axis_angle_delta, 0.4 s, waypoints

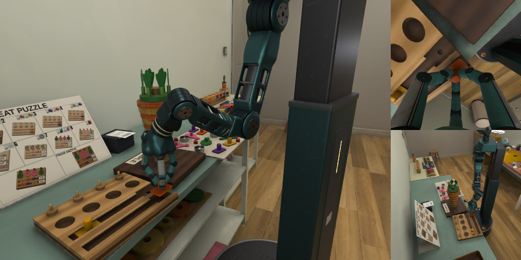R 171 384 832, 1 0 -100, -87 -49 -1, 13, tips 0 -14 152, 12 7 152, -14 8 152. Base. Camera -354 741 1185, 69 -66 -30, -70 -72 -3

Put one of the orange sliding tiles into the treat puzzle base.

position: -0.4 -0.2 -1.5; rotation: 0.19 -0.98 -0.09 6.9; gripper: 0.0; thumb: 0.0 1.6 -0.9; index: -2.0 -1.2 -1.4; middle: 2.0 -1.2 -1.3
base: 0.0 0.0 0.0
